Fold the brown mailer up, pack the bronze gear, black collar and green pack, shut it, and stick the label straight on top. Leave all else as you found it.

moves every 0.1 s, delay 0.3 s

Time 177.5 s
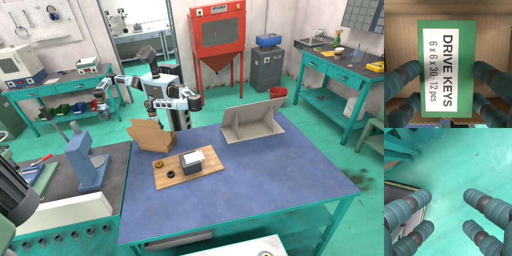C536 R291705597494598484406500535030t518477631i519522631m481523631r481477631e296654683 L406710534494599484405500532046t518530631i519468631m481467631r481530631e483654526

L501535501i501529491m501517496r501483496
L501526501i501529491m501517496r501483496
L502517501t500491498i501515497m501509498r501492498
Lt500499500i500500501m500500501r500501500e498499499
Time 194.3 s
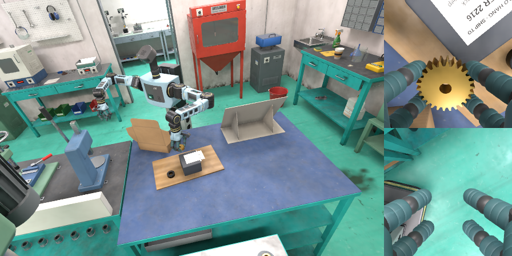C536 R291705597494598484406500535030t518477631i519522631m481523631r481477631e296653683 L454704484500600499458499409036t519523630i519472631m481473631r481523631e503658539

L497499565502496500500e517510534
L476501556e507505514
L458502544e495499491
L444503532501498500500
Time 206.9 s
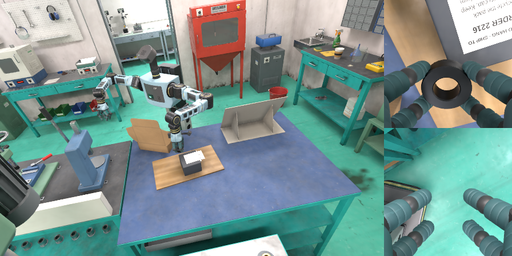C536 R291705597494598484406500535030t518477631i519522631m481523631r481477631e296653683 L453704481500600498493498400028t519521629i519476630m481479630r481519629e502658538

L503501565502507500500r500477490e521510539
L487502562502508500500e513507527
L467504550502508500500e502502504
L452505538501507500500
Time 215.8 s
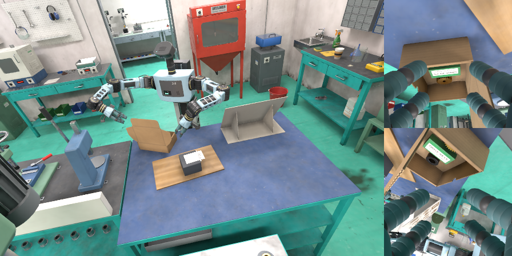C536 R355678540577563495478534591035t518475631i519525631m481525631r481474631e325646619 L453693506446582516458489410040t518528631i519472631m481472631r481528631e530658558

R510486484509516485500 L491494476493502511500
R505493494 L496497489
hold
hold
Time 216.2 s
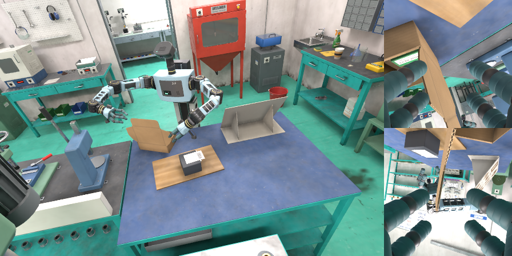C536 R363666526589536473524513596035t518475631i519525631m481525631r481474631e326648617 L446688487426567511457466417040t518528631i519472631m481472631r481528631e517661552

hold
R500500501500500500500
hold
hold
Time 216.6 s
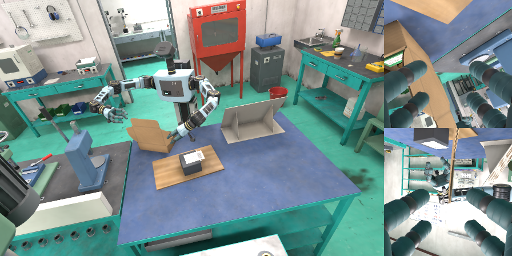C536 R364665524590531468531507595035t518475631i519525631m481525631r481474631e326648618 L445687484423563510458462418040t518528631i519472631m481472631r481528631e514661551

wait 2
R501499502
L500499503
R501499503
hold
L501499502
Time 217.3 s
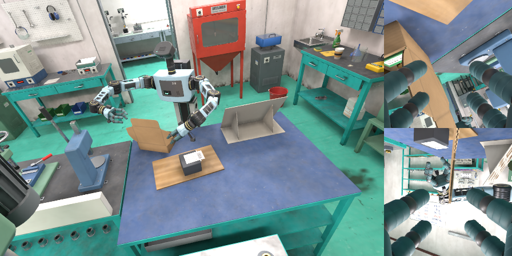C536 R364665524590531468531507595035t518475631i519525631m481525631r481474631e326648618 L445687484423563510458462418040t518528631i519472631m481472631r481528631e514661551

hold
R501500501
hold
hold
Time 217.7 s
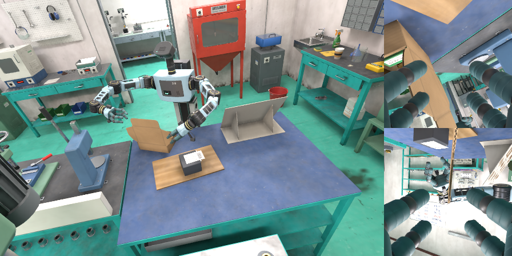C536 R364665524590531468531507595035t518475631i519525631m481525631r481474631e325648618 L445687484423563510458462418040t518528631i519472631m481472631r481528631e515661551

hold
R509503499
R524509495 L500499502499500500500
R536513492t500505500i500496500m500495500r500505500 L495503500
R541513490 L485509497
R534509492500500500500t500505500i500496500m500495500r500505500 L475513498
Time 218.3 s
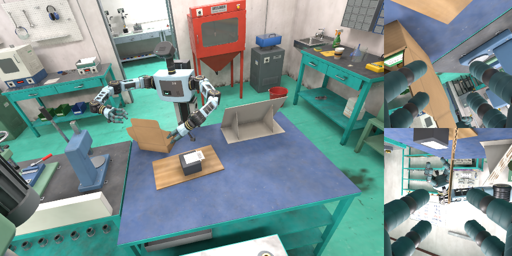C536 R364665524590531468531507595035t518475631i519525631m481525631r481474631e325648618 L445687484423563510458462418040t518528631i519472631m481472631r481528631e515661551

R523505495t500505500i500496500m500495500r500505500 L468513505
R511502499t500505500i500496500m500495500r500505500 L472510510
Rt500505500i500496500m500495500r500505500 L483505510
Rt500505500i500496500m500495500r500505500
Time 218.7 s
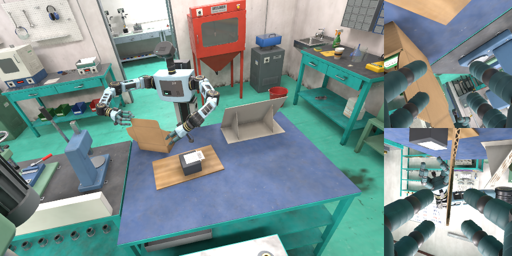C536 R376669520590531468531507595027t518479631i519522631m481521631r481479631e327649614 L441689484423563509458461418040t518528631i519472631m481472631r481528631e511662550

Rt500505500i500496500m500495500r500505500
Rt500505500i500496500m500495500r500505500 L500500501
Rt500505500i500496500m500495500r500505500
Rt500505500i500496500m500495500r500505500
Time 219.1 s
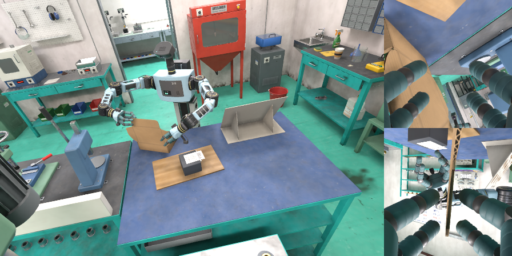C536 R379670519590531468531507595017t518485631i519518631m481516631r481484631e328650614 L434692486423564509458461418040t518528631i519472631m481472631r481528631e511663550

Rt500505500i500496500m500495500r500505500
Rt500505500i500499500m500495500r500505500
Ri500502500m500495500r500503500
Rt500505497i500492497m500491496r500509496
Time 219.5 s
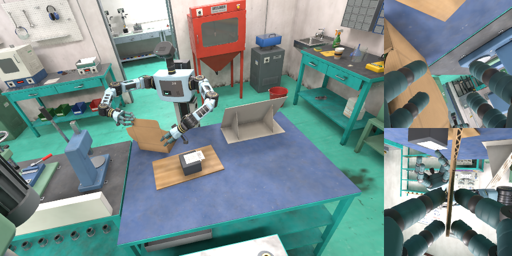C536 R379670519590531468531507595006t518491631i519513631m481510631r481490631e328650614 L434692486423563509458461418040t518528631i519472631m481472631r481528631e511663550

Rt500512493i500480491m500480488r500520489
Rt500518488i500471483m500470479r500529480
Rr500529480
hold
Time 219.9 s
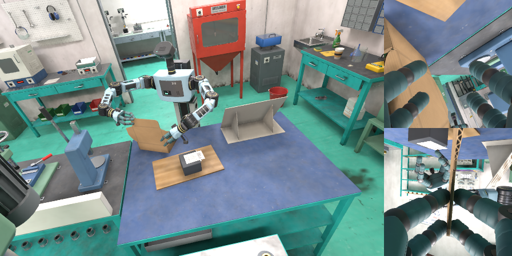C536 R379670519590531468531507595000t518495631i519511630m481507632r481492631e328650614 L434692486423563509458461418040t518528631i519472631m481472631r481528631e511663550

Ri500474484r500528481
R500499501
R501499505492500502500 L499500506500502499500
R503500511478500506500e487501518 L496501513500506497500
R505504519461500511500e478507530 L495501522499510495500
R506508524447500515500e474516539 L496500529498514494500
R507515525438500518500 L497499531498515494500
